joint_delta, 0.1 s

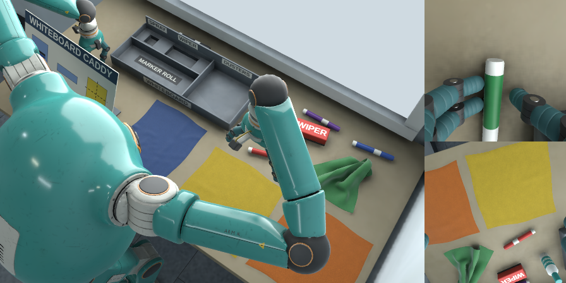R joints 91 89 -23 126 123 -115 -20, 337 -281 334, 0 1 -100, 0 100 1, 126, tips 0 -75 146, 12 74 147, -12 74 147. L joints 26 110 -36 119 -88 52 35, 332 456 17, -2 -1 -100, 100 10 -2, 24, tips 0 22 146, 12 -19 147, -12 -19 147. Torso joints 411. Base. Camera -117 -605 1264, 37 38 -85, 75 -66 3

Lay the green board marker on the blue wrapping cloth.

R502499500500500499502500 L500494499498501506497489t500495500i500506500m500506500 B500500500
